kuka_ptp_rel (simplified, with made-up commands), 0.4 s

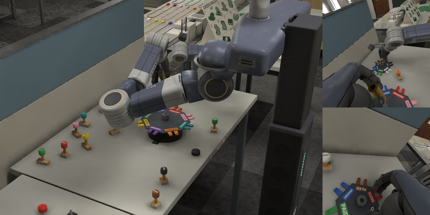R joints 64 55 -89 92 23 -70 76, 551 -322 66, 12 14 -98, 77 -64 0, 42, tips 15 18 124, 24 75 125, 6 76 125, -10 40 66, -21 39 59. L joints 26 73 -73 113 66 -70 49, 385 -70 255, -19 -29 -94, -77 64 -4, 13, tips 15 -32 124, 24 -58 125, 5 -61 125, -10 -43 56, -22 -42 51. Torso joints 597. Base. Camera -366 1414 1005, 41 -78 -47, -89 -46 1

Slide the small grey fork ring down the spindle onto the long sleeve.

R: PTP_REL {A1 -1.00, A2 -0.43, A3 -1.22, A4 -1.78, A5 -0.95, A6 1.57, A7 1.38}
R: GRIP(32.6)
R: SET_thumb({thumb_x -0.1, thumb_y 5.2, thumb_z 0.0})
R: SET_index({index_x 0.0, index_y -5.0, index_z 0.0})
R: SET_middle({middle_x 0.0, middle_y -5.3, middle_z 0.0})
L: PTP_REL {A1 -0.46, A2 0.06, A3 -0.85, A4 0.07, A5 -1.24, A6 -0.19, A7 0.41}
L: GRIP(0.0)
SET_torso({t1 1.0})
